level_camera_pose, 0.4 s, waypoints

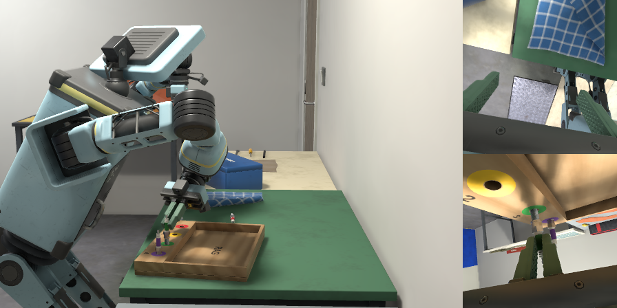R -159 467 1556, -37 55 -75, 90 1 -44, 9. L -178 287 2200, 0 100 0, -3 0 -100, 110. Base. Camera 557, 0 18 98, 100 0 0
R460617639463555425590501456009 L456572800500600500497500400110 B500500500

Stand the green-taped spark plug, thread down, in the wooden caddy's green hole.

R460621639463555425590501456000 L455572800
